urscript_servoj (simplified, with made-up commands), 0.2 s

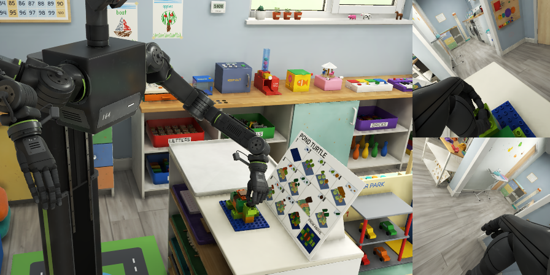R joints 55 139 -60 144 82 -43 47, 278 -441 420, -1 0 -100, 92 -39 -1, 81, tips 13 -10 103, 18 89 104, 3 90 105, -11 90 102, -24 88 86. L joints 19 46 -34 79 88 -55 -43, 465 261 82, -19 -18 -96, -69 73 0, 0, tips 15 -32 90, 16 -47 92, 5 -37 62, -8 -34 56, -18 -33 50. Torso joints 837. Base. Camera 926 -1015 910, -41 82 -40, 88 47 5
right: servoj([0.9616, 2.4283, -1.0518, 2.5138, 1.4369, -0.7565, 0.8151])
right: rq_move(0)
right: set_thumb([0.013, -0.010, 0.103])
right: set_index([0.018, 0.089, 0.104])
right: set_middle([0.003, 0.090, 0.105])
right: set_ring([-0.011, 0.090, 0.102])
right: set_little([-0.024, 0.088, 0.086])
left: servoj([0.3264, 0.8072, -0.5931, 1.3819, 1.5323, -0.9628, -0.7560])
left: rq_move(255)
left: set_thumb([0.015, -0.032, 0.090])
left: set_index([0.016, -0.047, 0.092])
left: set_middle([0.005, -0.037, 0.062])
left: set_ring([-0.008, -0.034, 0.056])
left: set_little([-0.018, -0.033, 0.050])
set_torso([0.837])
set_base([0.000, 0.000, 0.0000])

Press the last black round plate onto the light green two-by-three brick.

right: servoj([0.9610, 2.4272, -1.0512, 2.5137, 1.4361, -0.7571, 0.8164])
left: servoj([0.3252, 0.7971, -0.5951, 1.3653, 1.5305, -0.9568, -0.7693])
left: rq_move(253)
left: set_thumb([0.015, -0.032, 0.091])
left: set_middle([0.005, -0.037, 0.063])
left: set_little([-0.018, -0.033, 0.051])
set_base([0.000, 0.000, 0.0001])
